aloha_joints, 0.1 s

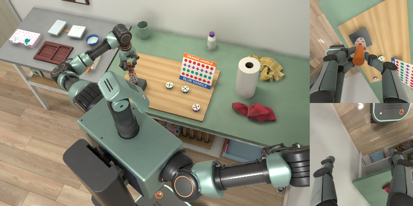R joints -46 136 124 91 -29 -37, 374 -357 154, 0 0 -100, 0 100 0, 126, tips 0 -75 146, 12 74 147, -12 74 147. L joints 4 64 108 67 -101 -169, 419 463 210, 0 0 -100, 100 -9 0, 7, tips 0 12 144, 12 -21 148, -12 -4 144. Torso joints 720. Base. Camera -185 -491 1516, 33 45 -83, 68 -72 -12
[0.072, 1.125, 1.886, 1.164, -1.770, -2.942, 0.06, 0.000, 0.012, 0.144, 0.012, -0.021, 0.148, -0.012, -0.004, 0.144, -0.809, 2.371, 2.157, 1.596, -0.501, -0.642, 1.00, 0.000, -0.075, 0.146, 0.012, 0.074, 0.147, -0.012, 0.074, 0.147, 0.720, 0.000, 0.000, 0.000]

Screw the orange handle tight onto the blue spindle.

[0.067, 1.132, 1.882, 1.165, -1.763, -2.947, 0.05, 0.000, 0.013, 0.144, 0.012, -0.022, 0.148, -0.012, -0.005, 0.144, -0.808, 2.374, 2.159, 1.596, -0.500, -0.638, 1.00, 0.000, -0.075, 0.146, 0.012, 0.074, 0.147, -0.012, 0.074, 0.147, 0.720, 0.000, 0.000, 0.000]
